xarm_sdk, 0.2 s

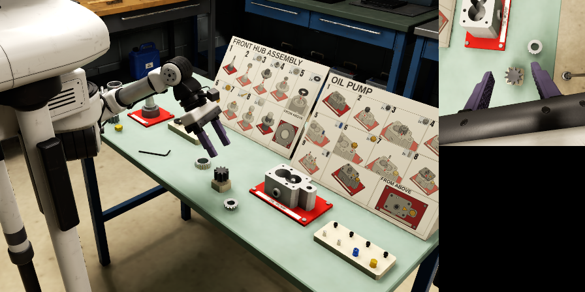R 580 -109 133, 14 -54 -83, -97 -24 0, 58. Base. Camera -131 -783 717, 62 59 -51, 69 -72 1
arm.set_servo_cartesian([580.1, -108.8, 133.3, -180.0, -34.1, -76.0])
arm.set_gripper_position(450)
base.move(0.0, 0.0, 0.0)

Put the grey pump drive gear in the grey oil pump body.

arm.set_servo_cartesian([580.5, -109.4, 128.3, -180.0, -34.0, -76.0])
base.move(0.0, 0.3, 0.0)
